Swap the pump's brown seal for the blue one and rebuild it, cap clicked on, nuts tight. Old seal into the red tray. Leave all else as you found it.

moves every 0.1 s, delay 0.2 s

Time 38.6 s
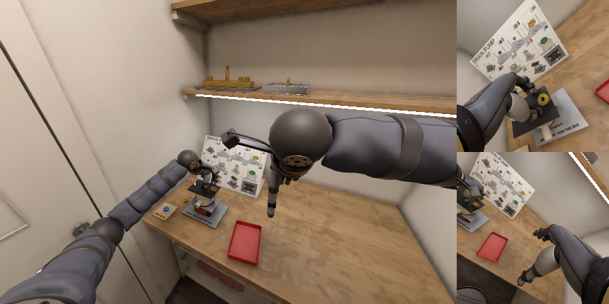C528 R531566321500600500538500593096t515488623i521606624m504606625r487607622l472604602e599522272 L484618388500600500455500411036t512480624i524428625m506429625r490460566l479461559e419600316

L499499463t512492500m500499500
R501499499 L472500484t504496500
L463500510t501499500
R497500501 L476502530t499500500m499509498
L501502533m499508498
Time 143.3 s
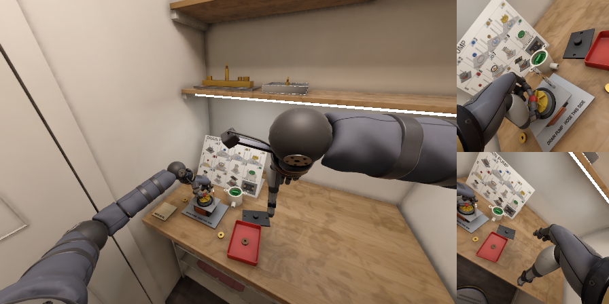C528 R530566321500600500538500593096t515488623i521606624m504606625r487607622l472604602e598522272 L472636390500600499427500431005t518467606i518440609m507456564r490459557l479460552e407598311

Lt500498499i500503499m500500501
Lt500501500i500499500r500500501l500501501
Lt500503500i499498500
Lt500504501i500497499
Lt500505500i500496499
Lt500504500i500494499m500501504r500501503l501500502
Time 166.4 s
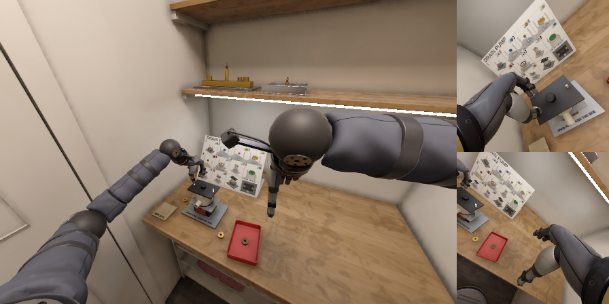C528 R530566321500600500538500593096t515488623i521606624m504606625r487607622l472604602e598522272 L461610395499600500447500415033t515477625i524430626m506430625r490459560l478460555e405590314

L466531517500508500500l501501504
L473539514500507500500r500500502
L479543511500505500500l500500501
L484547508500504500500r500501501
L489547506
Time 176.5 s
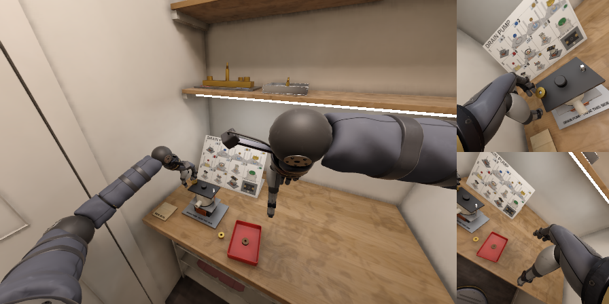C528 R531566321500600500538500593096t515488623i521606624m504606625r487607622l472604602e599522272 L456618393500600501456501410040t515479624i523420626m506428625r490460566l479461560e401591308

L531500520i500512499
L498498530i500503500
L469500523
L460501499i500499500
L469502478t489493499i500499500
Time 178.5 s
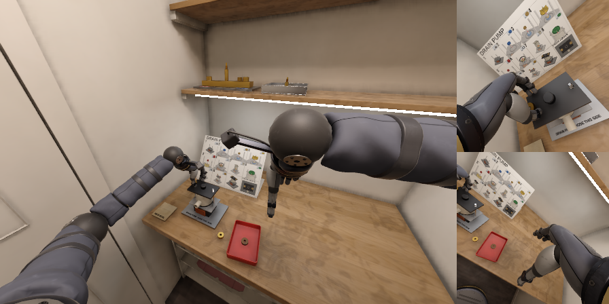C528 R530566321500600500538500593096t515488623i521606624m504606625r487607622l472604602e597522273 L464618399500600500455500411036t518480624i524430624m506428625r490460566l479461560e408593316

L469501478t490494500i500499501
L503501470t495495499
L531499476t498499500
L541501498t499500500i501509499
L531501520i500512498
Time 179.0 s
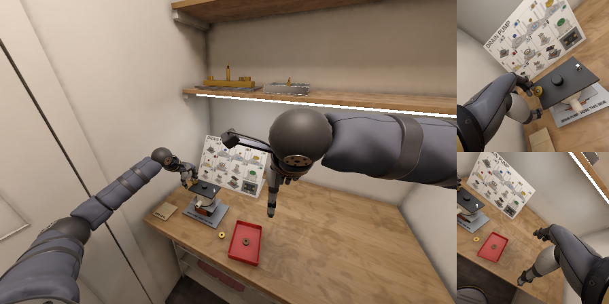C528 R531566321500600500538500593096t515488623i521606624m504606625r487607622l472604602e599522271 L462618391500600501456501410042t514479624i524424626m505421626r490460566l479461560e402592308

L497498530i500502499
L469500523i500499500
L460500499
L469501478t489492499
L503501470t496495499
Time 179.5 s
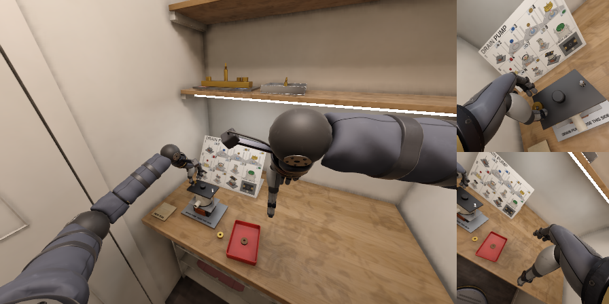C528 R530566321500600500538500593096t515488623i521606624m504606625r487607622l472604602e597522273 L457618399500600500455500410040t518483625i524428625m506428625r490460566l479461560e404592313

L531499476t499499500
L541500498i501509499
L532500520t501500500i500512499
L498498530t501500500i500503500
L469500523i500499500
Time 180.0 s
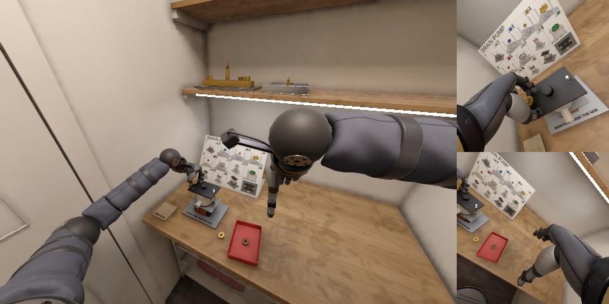C528 R530566321500600500538500593096t515488623i521606624m504606625r487607622l472604602e597522273 L466618397500600500455500411035t515479624i524429625m506428625r490460566l479461560e407594314

L460501499
L467501480t490494500
L498501483t495495499
L521499497t498499500
L524500503t499500500i500503500
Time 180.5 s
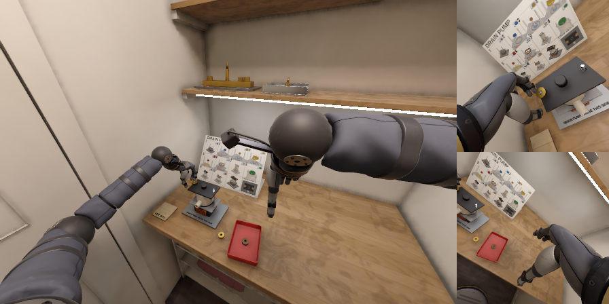C528 R531566321500600500538500593096t515488623i521606624m504606625r487607622l472604602e599522272 L456619395500600501456501410037t516479624i523425625m506428625r490460566l479461560e402592309

hold
hold
hold
hold
L501499500
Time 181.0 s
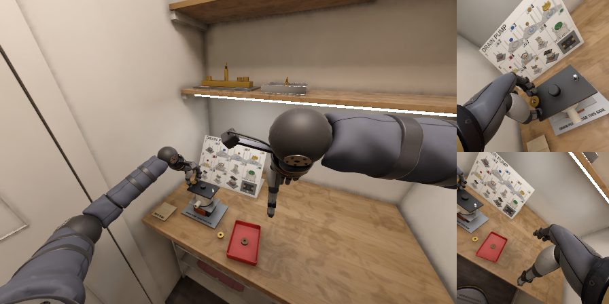C528 R530566321500600500538500593096t515488623i521606624m504606625r487607622l472604602e598522272 L460619396500600500455500411036t515479624i523428625m506428625r490460566l479461560e405593312

L505499493
L509500480e489498492
L512500486
L516500511
L506500530
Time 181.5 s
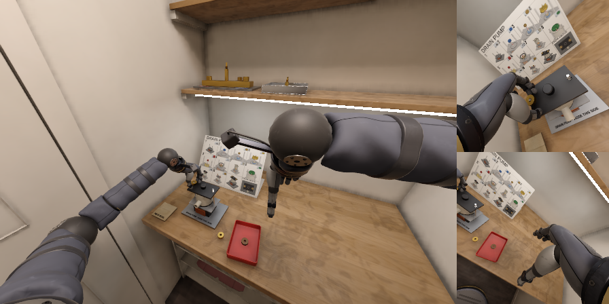C528 R530566321500600500538500593096t515488623i521606624m504606625r487607622l472604602e598522272 L463619391500600500455500411038t515479624i523428625m506424626r490460566l479461560e402592310

L482500531
L466500512
L463500486t492492499
L486500471t494490499
L518500469t499497500
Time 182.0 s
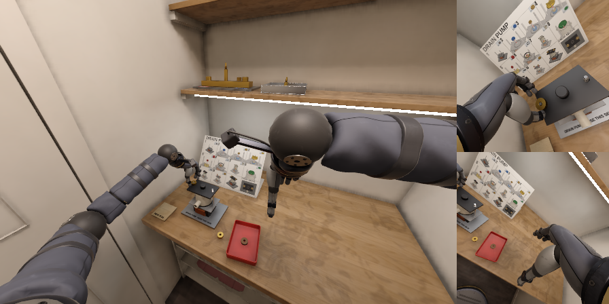C528 R530566321500600500538500593096t515488623i521606624m504606625r487607622l472604602e597522272 L455618398500600500455500411038t516481625i523428625m506428625r490460566l479461560e402591311

L538500487t501500500
L539501511t501501500i501513499
L516499525i500507499
L481498528i500501500
L463500512i500499500
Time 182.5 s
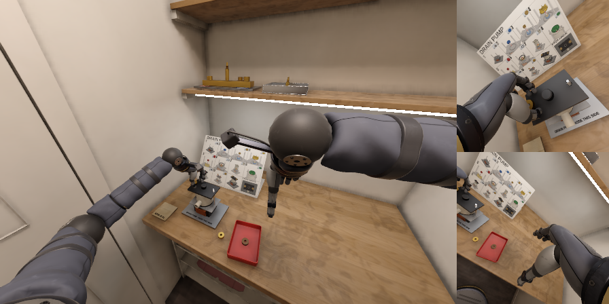C528 R530566321500600500538500593096t515488623i521606624m504606625r487607622l472604602e597522272 L465618397499600500455500411035t515478624i523429625m506428625r490460566l479461560e407593315

L461501487t491496499
L485501472t490491499
L520500470t498498500
L539499487i501503500
L540500510t501501500i501513499
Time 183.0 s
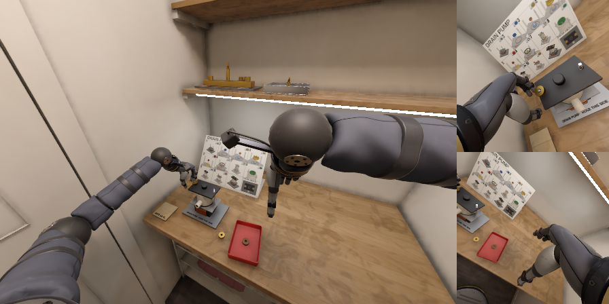C528 R531566321500600500538500593096t515488623i521606624m504606625r487607622l472604602e600522271 L458619392500600501456501410041t514478624i522417626m506428625r490460566l479461560e401591308

L516499525i501506500
L481498529i500501500
L462501512
L462501487t492495500i500499500
L484500479t492491499
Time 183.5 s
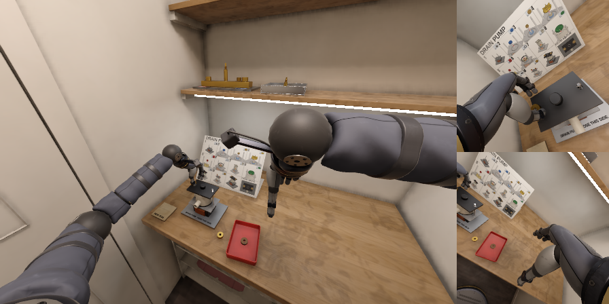C528 R530566321500600500538500593096t515488623i521606624m504606625r487607622l472604602e597522273 L458618400499600500455499410043t521486625i524429625m506428625r490460566l479461560e406592314

L512499490t499497500
L524498501t501500500
L519499502
hold
hold
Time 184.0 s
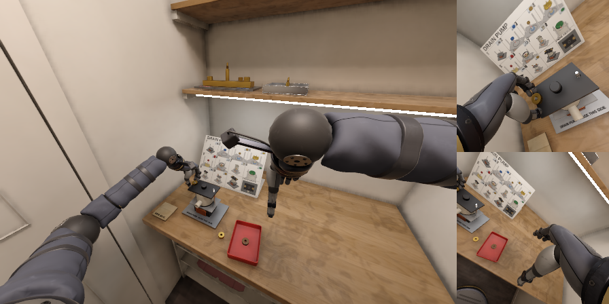C528 R530566321500600500538500593096t515488623i521606624m504606625r487607622l472604602e597522272 L460618396500600500455500411036t515479624i524427625m506428625r490460566l479461560e404593312

hold
hold
L502490500
L504479497500499500500t500494499i500503499m500502499r500500499l500500499
L512475484500497500500t500498500i500502500m500502500r500499500l500501500
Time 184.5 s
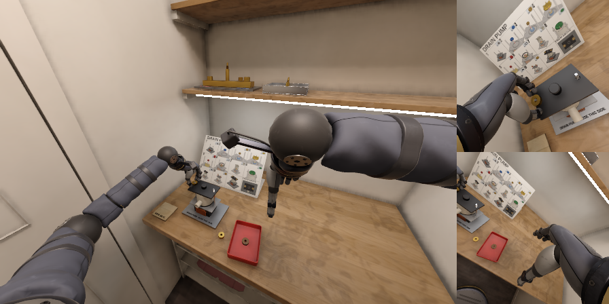C528 R530566321500600500538500593096t515488623i521606624m504606625r487607622l472604602e598522272 L460617396500600500455500411036t515479624i524428625m506428625r490460566l479461560e405592312

L522479470500495500500t500493499i500503500m500503500r500500499l500500499
L530488461500493500500t500501501i500500501m500500501r500500501l500500501
L533496458500493500500t500502500e502504499
L535505458500493500500i500499500e506508500
L533512460499493500500
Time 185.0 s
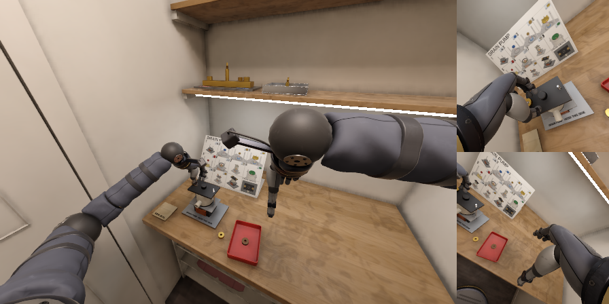C528 R530566321500600500538500593096t515488623i521606624m504606625r487607622l472604602e598522272 L472609381500600501464501407031t515475624i524430626m506430625r490460566l479461560e405592312

L531521462499493500500
L528528465499493500500
L525536469500495500500
L520542474500496500500
L515548481499497500500
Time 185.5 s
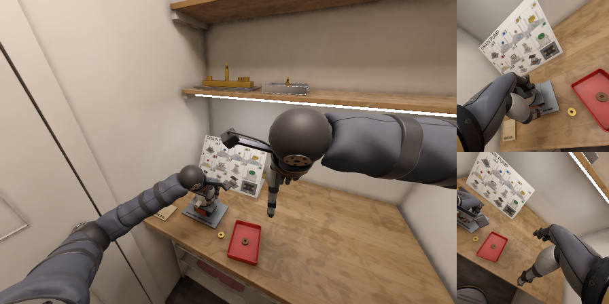C528 R530566321500600500538500593096t515488623i521606624m504606625r487607622l472604602e598522272 L488621361500600500476500403032t515477624i524429625m506430625r490460567l479461560e411602311

L511550486499497500500
L507548491
L504542495
L502531498e498506492
L501519499
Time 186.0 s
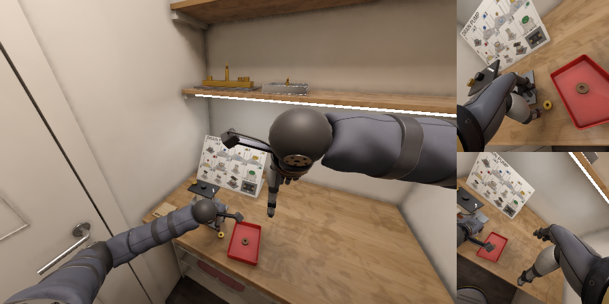C528 R530566321500600500538500593096t515488623i521606624m504606625r487607622l472604602e598522272 L493645354500600500480500402033t515477624i524429625m506430625r490460567l479461560e413612303

L500508500
hold
hold
hold
L499507500
L499514500
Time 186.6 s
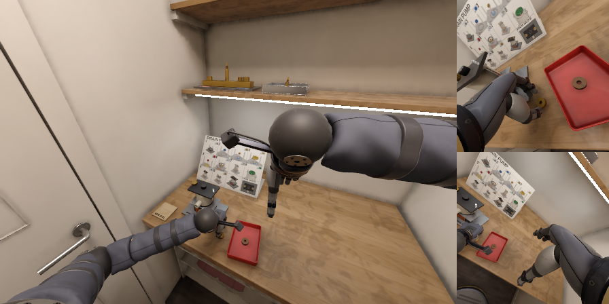C528 R530566321500600500538500593096t515488623i521606624m504606625r487607622l472604602e598522272 L494651354500600500480500402033t515477624i524429625m506430625r490460567l479461560e413613302

L500517500
L500514500
L500509500
hold
hold
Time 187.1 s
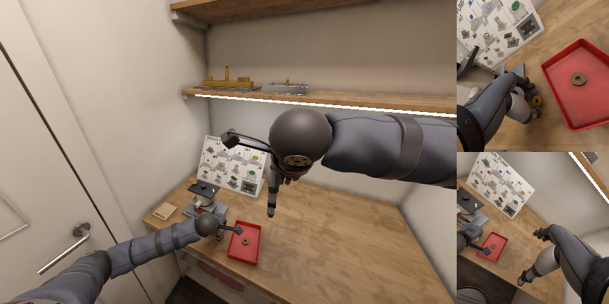C528 R530566321500600500538500593096t515488623i521606624m504606625r487607622l472604602e598522272 L493657354500600499480499402033t515477624i524429625m506430625r490460567l479461560e413615300

hold
Lt500496500i500505500m500505500
hold
Lt500496500i500505500m500505500
Lt500497500i500505500m500505500
Lt500501500i500501500m500505500
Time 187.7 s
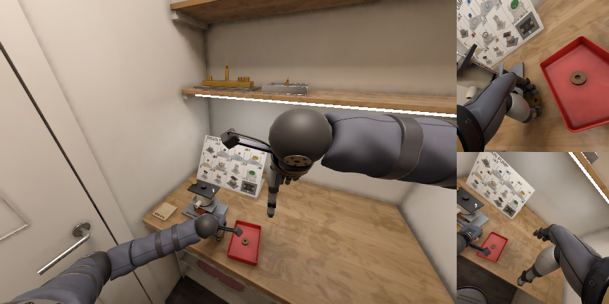C528 R530566321500600500538500593096t515488623i521606624m504606625r487607622l472604602e598522272 L493658354500600500480500402025t515474624i524434626m506434625r490460567l479461560e413615300

Lm500506499
Lt500497499i499503499m500501499r500500499l500500499
Lt500490499i499505499m500501499r500500498l500500498
Lt500491498r500500497l501500497
Lm500502499r500500497
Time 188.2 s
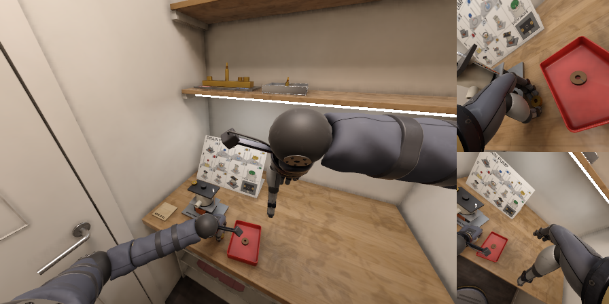C528 R530566321500600500538500593096t515488623i521606624m504606625r487607622l472604602e598522272 L493658354500600500480500402022t515474624i524436625m506438625r490460566l478461559e413615300

Lt501492498i499505498m500503498r500500497l501499497
Lm500504498r500500497
L500498500r500500497l500500498
L501496499m500503499r500500497l500500498
L501490499t502491498l500500498
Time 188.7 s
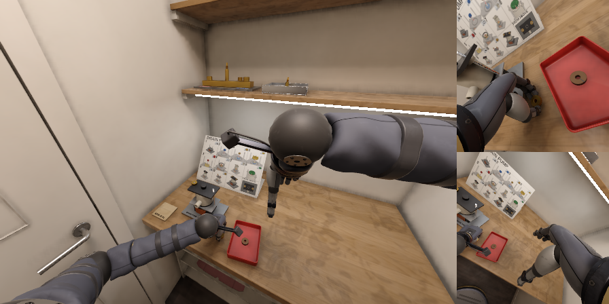C528 R530566321500600500538500593096t515488623i521606624m504606625r487607622l472604602e598522272 L493658354500600500480500402021t515473624i523436625m506438625r490460561l479460555e413615300

L500482500r500499497l500499498
L499469501i500506499l500499498
L499457502t501491498m500504499
L499450506500501500500t501490498i499506499r499499499l500499499
L497447511500503500500l500499499
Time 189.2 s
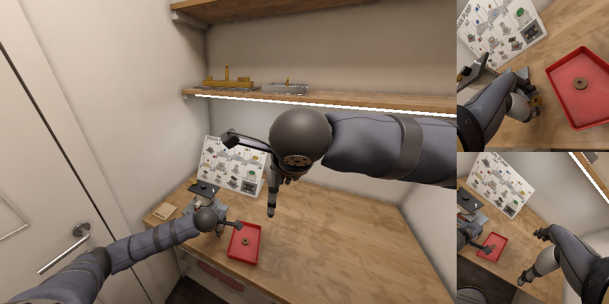C528 R530566321500600500538500593096t515488623i521606624m504606625r487607622l472604602e598522272 L493645354500600500480500402021t515473624i524436625m506438625r490459557l479459552e413612303

L495448517500505500500t501489497i499507498r500499499e500477520
L493452523500506500500r500498499e499475520
L491457530500507500500i499507498
L489462537500509500500
L488471540500510500500
